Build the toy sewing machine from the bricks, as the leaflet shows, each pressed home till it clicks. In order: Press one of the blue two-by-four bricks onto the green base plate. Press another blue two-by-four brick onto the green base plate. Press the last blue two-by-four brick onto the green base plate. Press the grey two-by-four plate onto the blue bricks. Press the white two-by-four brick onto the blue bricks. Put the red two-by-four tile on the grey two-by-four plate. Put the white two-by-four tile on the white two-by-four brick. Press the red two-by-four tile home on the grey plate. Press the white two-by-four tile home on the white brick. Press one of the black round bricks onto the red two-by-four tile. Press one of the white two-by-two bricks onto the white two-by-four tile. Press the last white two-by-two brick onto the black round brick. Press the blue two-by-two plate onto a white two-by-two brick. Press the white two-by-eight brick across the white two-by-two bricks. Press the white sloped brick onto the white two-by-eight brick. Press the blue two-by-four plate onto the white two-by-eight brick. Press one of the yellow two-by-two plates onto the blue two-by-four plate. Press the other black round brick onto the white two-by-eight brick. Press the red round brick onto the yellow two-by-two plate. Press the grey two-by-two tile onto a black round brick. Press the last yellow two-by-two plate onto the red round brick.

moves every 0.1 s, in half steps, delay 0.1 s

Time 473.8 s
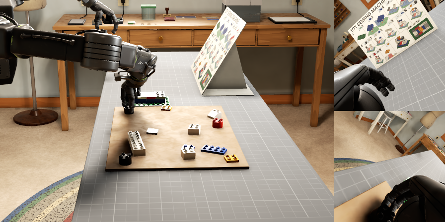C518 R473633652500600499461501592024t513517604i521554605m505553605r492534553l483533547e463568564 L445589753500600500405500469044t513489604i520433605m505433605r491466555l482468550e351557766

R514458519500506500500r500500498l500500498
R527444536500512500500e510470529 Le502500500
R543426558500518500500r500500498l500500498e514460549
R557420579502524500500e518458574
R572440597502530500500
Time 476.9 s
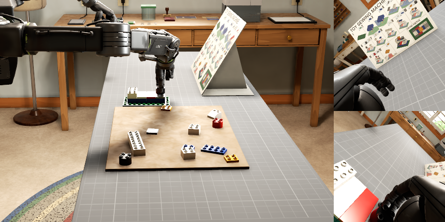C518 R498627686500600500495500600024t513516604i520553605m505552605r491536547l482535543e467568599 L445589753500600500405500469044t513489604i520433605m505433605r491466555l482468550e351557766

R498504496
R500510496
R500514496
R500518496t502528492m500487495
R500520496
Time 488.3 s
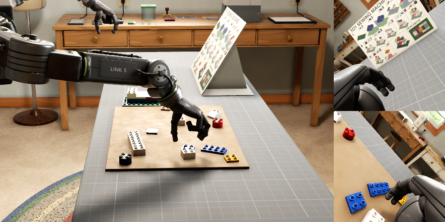C518 R518624563500600500597500524054t512506605i520572606m506573605r492534556l482533550e430564524 L445589752500600500405500469044t513489604i520433605m505433605r491466555l482468550e351557766

hold
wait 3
R498498504
hold
hold
hold
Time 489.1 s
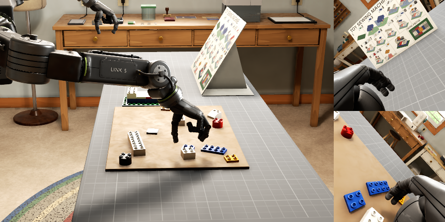C518 R517624564500600500597500524054t512506605i520572606m506573605r492534556l482533550e430564524 L445589752500600500405500469044t513489604i520433605m505433605r491466555l482468550e351557766

hold
R498518500500504498500t500504500i500496500m500495500
R498536500
R498544500502504498500t500504500i500496500m500495500
R498540500t500504500i500495500m500495500
R498528500t500504500i500495500m500495500
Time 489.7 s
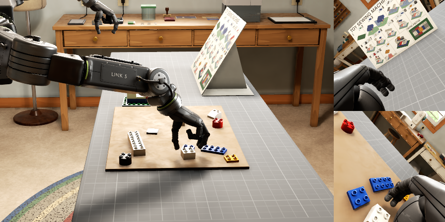C518 R518631564501600500598499522045t513510605i520568606m505567605r492534556l482533550e431565524 L445589752500600500405500469044t513489604i520433605m505433605r491466555l482468550e351557766

R498518500i500495500m500495500
Rt500504500i500494500m500495500
Rt500504500i500494500m500495500
Rt500504500i500494500m500495500
Rt500505500i500494500m500495500
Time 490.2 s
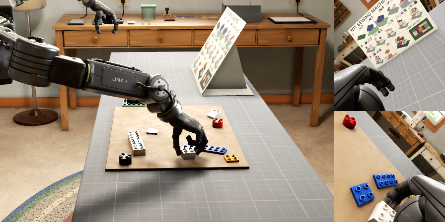C518 R518633564501600501598499522031t513516605i520559606m505560605r492534556l482533550e432565525 L445589752500600500405500469044t513489604i520433605m505433605r491466555l482468550e351557766

Rt500505500i500494500m500495500
Rt500501500i500498500m500499500
Rt501511497i499494498m500496498r500500499l500500499
Rt502522494i498490497m499492497r500500497l501500498
Rt503529490i498486495m499488495
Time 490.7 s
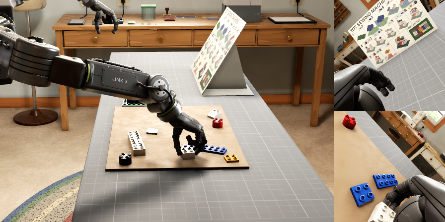C518 R518633564501600501598499522027t513517604i520557606m505557605r492534555l482533549e432565525 L445589752500600500405500469044t513489604i520433605m505433605r491466555l482468550e351557766

Rl501500498
Rt503528491i498485495m500487495r500500498l501500498
R498496500r500500498
R498486500r500500498l500500498
R498472502
R492458517500494500500r500500498l500500498
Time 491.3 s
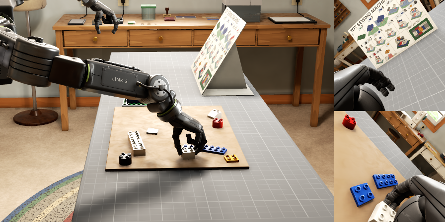C518 R518632564501600501598499522026t513518604i520557606m506557605r492534551l483533546e431565524 L445589752500600500405500469044t513489604i520433605m505433605r491466555l482468550e351557766

R484452541498488500500
R469456580498474500500e506484505 Le500500500
R456464613500462500500r500501498l500501499
R448472636500454500500
R445478644500452502500
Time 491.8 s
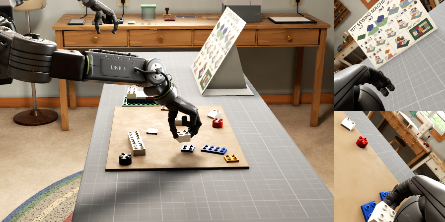C518 R512623578501600500593499538026t513518604i520557606m506557605r492534549l482533544e432563525 L445589752500600500405500469044t513489604i520433605m505433605r491466555l482468550e351557766

R443480648500452502500
R443482648502450502500r499501499l500501499e552476543
R443484648502450500500e558474551
R445486648502450500500e565472564
R443486648500450500500
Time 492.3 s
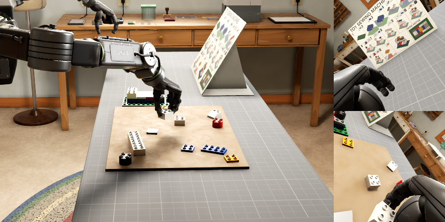C518 R501619610501600500573500568026t513518604i520557606m506557605r491535548l482535543e444558535 L445589752500600500405500469044t513489604i520433605m505433605r491466555l482468550e351557766

R443488648502450502500
R443490648502450502500
R443492648502452502500e564484598
R443492648502452500500e561482612
R445494648502450500500
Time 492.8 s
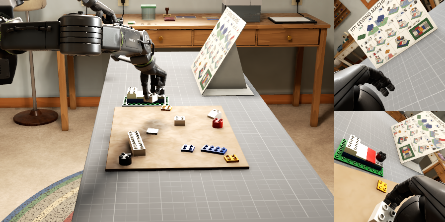C518 R489617642500600499544501590026t513518604i520557606m506557605r491535547l482535543e458554554 L445589752500600500405500469044t513489604i520433605m505433605r491466555l482468550e351557766

R445496648502450500500
R445500648502450500500
R446506640502454500500e533520629
R451512624502458500500e522522616
R462520593502470500500
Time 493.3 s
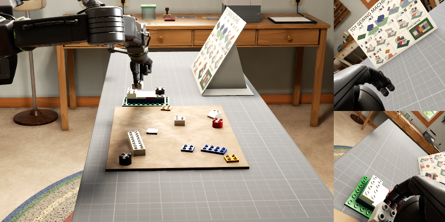C518 R477617673500600499508501600026t513518604i520557606m506557605r491535547l482535543e466555581 L445589753500600500405500469044t513489604i520433605m505433605r491466555l482468550e351557766

R475524560502480500500
R487520529
hold
hold
hold
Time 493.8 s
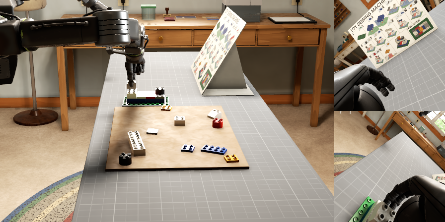C518 R473621684500600499497501600026t513518604i520557606m506557605r491535547l482535543e467559589 L445589753500600500405500469044t513489604i520433605m505433605r491466555l482468550e351557766

hold
hold
hold
R501498494
hold
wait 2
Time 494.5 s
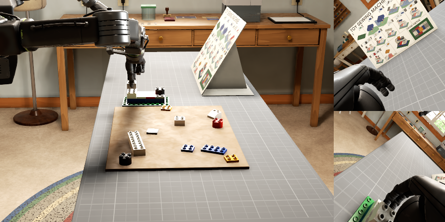C518 R473621683500600500497500600026t513518604i520557606m506557605r491535547l482535543e467559589 L445590753500600500405500469044t513489604i520433605m505433605r491466555l482468550e351557766

R498500498
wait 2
R500504502500504498500
R499510506500508500500
R499512506500508500500
R498508502500506500500
R496504498
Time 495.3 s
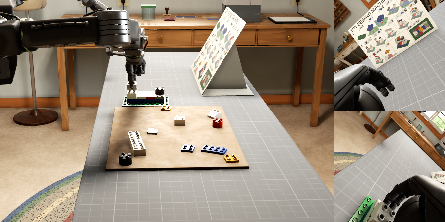C518 R473623684500600500500500600026t513518604i520557606m506557605r491535547l482535543e467559590 L445589753500600500405500469044t513489604i520433605m505433605r491466555l482468550e351557766

hold
hold
R500500496
R502500496
R504500498
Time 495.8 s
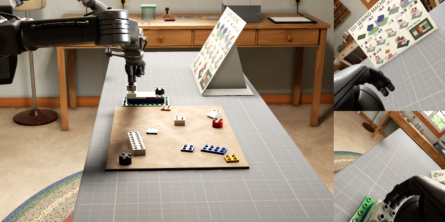C518 R473623684500600500501500600026t513518604i520557605m506557605r491535547l482535543e467559590 L445589753500600500405500469044t513489604i520433605m505433605r491466555l482468550e351557766

R500500502
hold
R494500499
hold
R496502496
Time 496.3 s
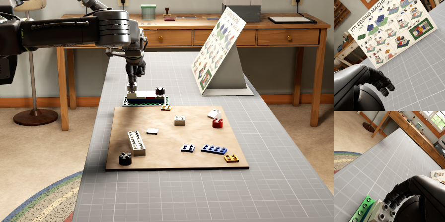C518 R473623685500600500501500600026t513518604i520556605m506557605r491535547l482535543e467559590 L445590753500600500405500469044t513489604i520433605m505433605r491466555l482468550e351557766

R498506496
R500510496
R500514496
R500518496
R500520496
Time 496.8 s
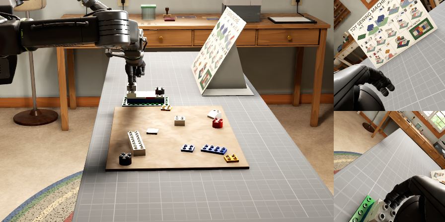C518 R473624685500600500501500600026t513518604i520556605m506557605r491535547l482535543e467559590 L445589753500600500405500469044t513489604i520433605m505433605r491466555l482468550e351557766

hold
R500516496500500500500
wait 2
R500508496t502521494i499489497m499491497
R500500496t501507499i500496499m500497499
R500498496t500499500i500501500m500501500
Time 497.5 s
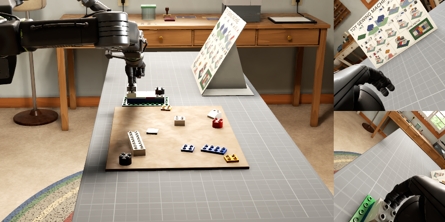C518 R473624685500600500501500600026t513518604i520556605m506557605r491535547l482535543e467560590 L445589753500600500405500469044t513489604i520433605m505433605r491466555l482468550e351557766

R498496496t500499500
R498494496t500498500i499502500m500502500
R498492496t500498500i500502500m500502500
R498484498t500495500i500506500m500506500r500500501l500500501
R498474496t500492500i500511500m500511500r500499504l500499503
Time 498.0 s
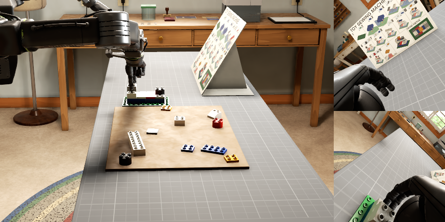C518 R474624684500600500501500600032t513515605i520559605m506560605r491535547l482535543e467559590 L445589753500600500405500469044t513489604i520433605m505433605r491466555l482468550e351557766

R505460486t500491500i500512500m500512500r500499503e497476486
R517450471t500494500i500509500r500499506l501499504
R540454437500498500500l500500503
R563466403
R579486378r500500502
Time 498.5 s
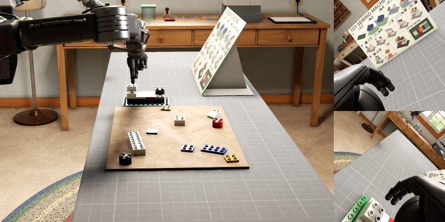C518 R478615678500600500501500600054t513506605i520572606m506572605r491534554l482534548e466556581 L445590753500600499405500469044t513489604i520433605m505433605r491466555l482468550e351557766

R584500369500498500500l500500501e484528406
R584510369500496500500e479528414
R582516371e478528426
R581522373e479532438
R581524373498498500500e482528452
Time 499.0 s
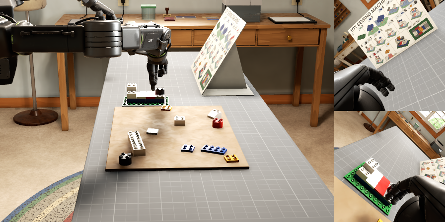C518 R496616651500600501499500600054t513505605i520572605m506572605r491534555l481534549e462563562 L445589753500600500405500469044t513489604i520433605m505433605r491466555l482468550e351557766

R577528380e485524465
R570530392500498500500
R553532416500498500500
R535528441
R519518468
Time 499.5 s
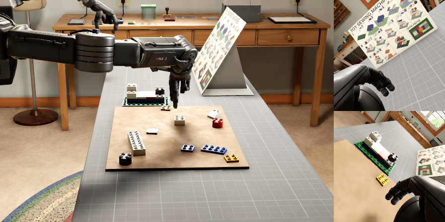C518 R512622628500600501497499600054t513505605i520572605m506572605r491534555l481534549e459568556 L445589752500600500405500469044t513489604i520433605m505433605r491466555l482468550e351557766

hold
hold
hold
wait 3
R496500502
hold
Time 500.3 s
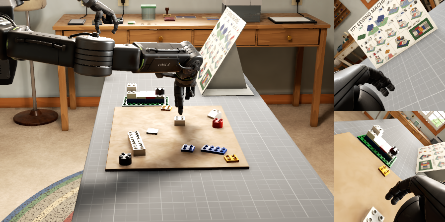C518 R513624625500600500497500600054t513505605i520572605m506572605r491534555l481534549e459569556 L445589752500600500405500469044t513489604i520433605m505433605r491466555l482468550e351557766

hold
hold
R500516500500506500500t500503500i500498500m499497501l501499501
R500534502500510498500t500505500i500496500m499495501
R500544502500510498500i500496500
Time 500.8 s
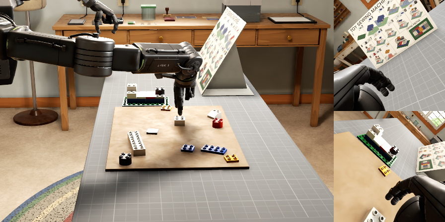C518 R513626625500600500499500600052t513507605i520572605m505571605r491534555l482533550e459569556 L445589752500600500405500469044t513489604i520433605m505433605r491466555l482468550e351557766

R500540500t500504500i500495500m500495500
R498528500500502500500t500504500i500495500m500494500
R498518500t500504500i500495500m500494500
Rt500504500i500495500m500494500
Rt500504500i500495500m500494500
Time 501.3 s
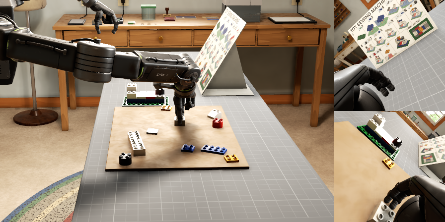C518 R513633626500600500503500600037t513513605i520564606m505562606r491534555l482533550e459573557 L445589752500600500405500469044t513489604i520433605m505433605r491466555l482468550e351557766

Rt500504500i500494500m500494500
Rt500504500i500494500m500494500
Rt500502500i500494500
Rt500500499i500494500m500499499
Rt500507499i500497499m500496498
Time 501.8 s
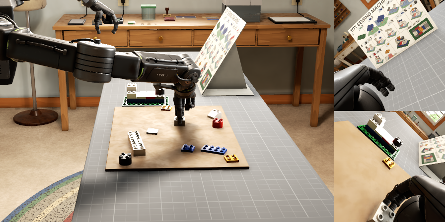C518 R513633626500600500502500600029t513515605i520556606m505556606r491534555l482533550e459573557 L445589753500600500405500469044t513489604i520433605m505433605r491466555l482468550e351557766

Rt501519496i499494498m500492497r500500498l500500498
Rt502528492i499490496m500488495
Rt503529491i498488496m500487495r500500497l501500498
Ri498486496m499485494l501501498
R498498500r500500498
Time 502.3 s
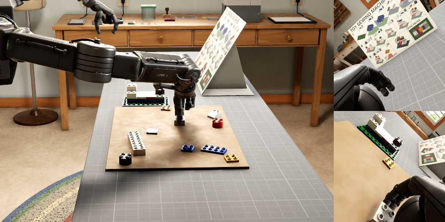C518 R513633626500600500502500600026t513518604i520556605m506556605r491534553l482533548e459573557 L445589752500600500405500469044t513489604i520433605m505433605r491466555l482468550e351557766

R495490506r500500498l500500498
R492480517r500500498l500500498
R489468539e509478517
R483460561500498500500r500500498l500500498
R474452592
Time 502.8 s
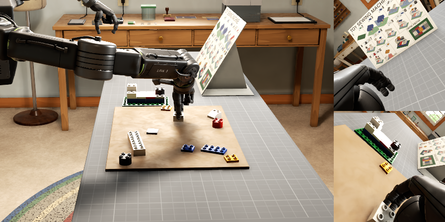C518 R512629631500600500502500600026t513517604i519556606m505555605r492534550l482534545e461570559 L445589752500600500405500469044t513489604i520433605m505433605r491466555l482468550e351557766

R468446616500498500500
R462444633500498500500t502528491r500501498l500501499e527468577
R460446639e526468591
R459452643500498500500e521468600
R460460641502498500500e517476606
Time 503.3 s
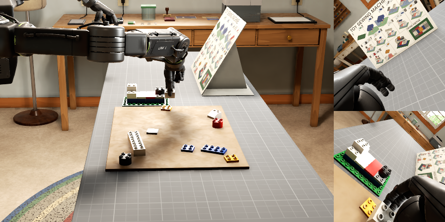C518 R504618659500600499501501600026t513517604i519556606m505555605r492534548l482534543e466563575 L445590753500600500405500469044t513489604i520433605m505433605r491466555l482468550e351557766

R462480635502496500500e511490609
R465502621e505504605
R474522590e499512580
R483530555e499520554
R492524523
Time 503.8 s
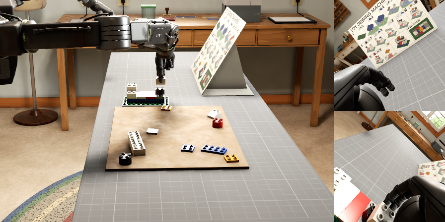C518 R498618684500600499499501600026t513517604i519556606m505555605r492535548l482534543e467563595 L445590753500600500405500469044t513489604i520433605m505433605r491466555l482468550e351557766

hold
hold
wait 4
R498498496
hold
R498498496
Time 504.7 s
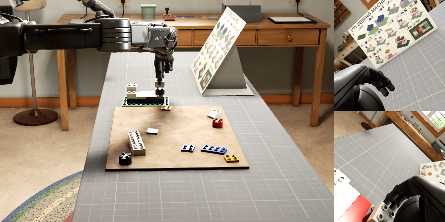C518 R498620685500600500499500600026t513517604i519556606m505555605r492535548l482534543e467564596 L445589753500600500405500469044t513489604i520433605m505433605r491466555l482468550e351557766

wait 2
R498504498500496500500t501528491i499486495m500486495r500501499l500501499
R498510498500494500500
R498512498500494500500
hold
R496502498
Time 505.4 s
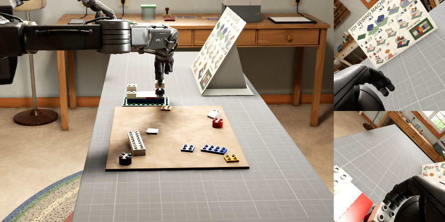C518 R498621685500600500496500600026t512517604i520556605m506556606r492535547l481535543e467565596 L445590753500600500405500469044t513489604i520433605m505433605r491466555l482468550e351557766

hold
R496500496
R501500494
R502500496
R504502498t504528491i498487496m499485494r500501500
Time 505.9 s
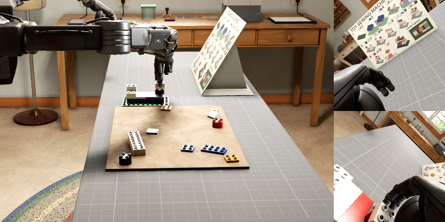C518 R497621684500600500496500600026t511517604i521555605m506556606r492535547l481535542e467566596 L445590753500600500405500469044t513489604i520433605m505433605r491466555l482468550e351557766

R500502502
R498502502
R494502499
hold
R496502496
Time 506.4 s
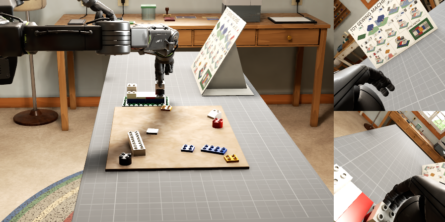C518 R498622685500600500496500600026t513517604i520556605m505555606r492536547l481535542e467566597 L445590753500600500405500469044t513489604i520433605m505433605r491466555l482468550e351557766

R498506496
R500510496
R500516496
R498518496
R498520498
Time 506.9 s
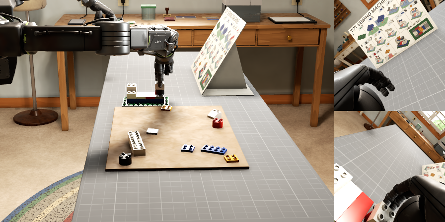C518 R498623685500600500496500600026t513517604i520556605m505555606r492536547l481535542e467567597 L445589753500600500405500469044t513489604i520433605m505433605r491466555l482468550e351557766

hold
R500516496
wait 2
R498508496t501522494i498490497m500489496
R498502496t500507499i499497499m500496499
R500498496t500499500i500501500m500501500
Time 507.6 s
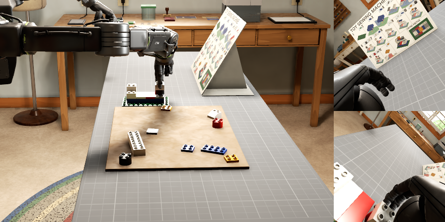C518 R497623685500600500496500600026t513517604i520556605m505555606r492536547l481535542e467567597 L445589753500600500405500469044t513489604i520433605m505433605r491466555l482468550e351557766

R498496496t500499500
R498496496t500498500i500502500m500502500
R498492498t500498500i500502500m500502500
R498484498t500495500i500506500m500507500r500499501l500499501
R498472498t500494500i500509500m500510500r500500503l501498502
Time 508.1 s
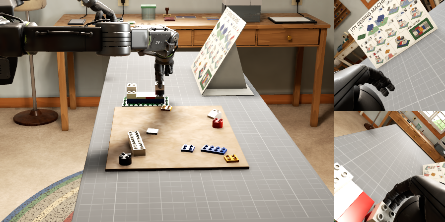C518 R498622685500600500496500600032t513514605i520559605m506558606r492536547l481535542e467566597 L445589753500600500405500469044t513489604i520433605m505433605r491466555l482468550e351557766

R498460498t500497500r500499503l500499503e500478502
R498456498m500504499r500498504l501498504e500476502
R498466498t500501500r500498505l500499505e500478504
Re500490504
Rt499501500r500500504l500500503
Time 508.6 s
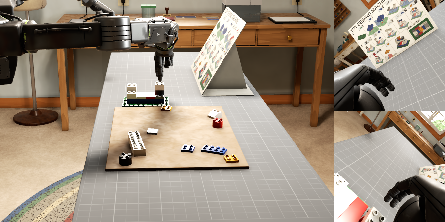C518 R498615685500600500496500600044t513510605i520567605m506567605r492534553l482533548e467562596 L445589753500600500405500469044t513489604i520433605m505433605r491466555l482468550e351557766

Rr500500502
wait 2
Rt500498500i499503500m499496499
Rt500492501i497510501m499485491
Rt500484500i495517500m499474476
Rt500481498i495518498m500474464
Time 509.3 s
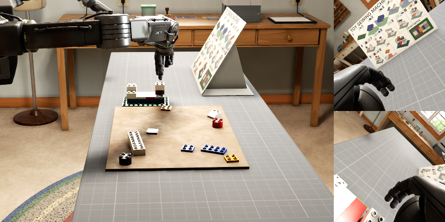C518 R498614685500600500496500600046t512507605i519574606m505558600r492534555l482533550e467562596 L445589753500600500405500469044t513489604i520433605m505433605r491466555l482468550e351557766

Ri495512498m501486469
Rm501495481
hold
Rm500499496
hold
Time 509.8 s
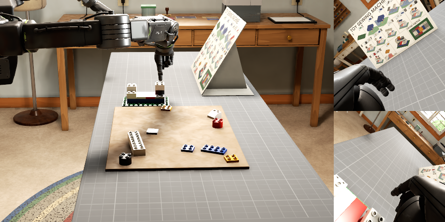C518 R498615685500600500496500600059t512490603i513587604m505537564r492534555l482533550e467562596 L445589753500600500405500469044t513489604i520433605m505433605r491466555l482468550e351557766

hold
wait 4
R502492480t501507501i500496501
R506488458500502498500t501511497i500491497
R513488425502506498500t501516491i500488492
R517492395502508500500t500514487i500490489
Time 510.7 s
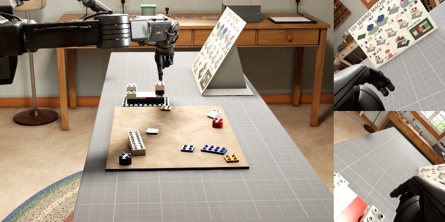C518 R498613681500600500496500600047t513498603i513579605m505537562r492534555l482533550e467561590 L445590753500600499405500469044t513489604i520433605m505433605r491466555l482468550e351557766

R521498369502510500500t500508491i500492489e490502387
R525506356502510500500t499504499i500496499e482504382
R525512348500510500500t500499499i500500498e474506383
R525516346500512502500t500502499i500499499e466510387
R525518346500512502500t500508498i501492497m500500498r500500498l501500499e461516394
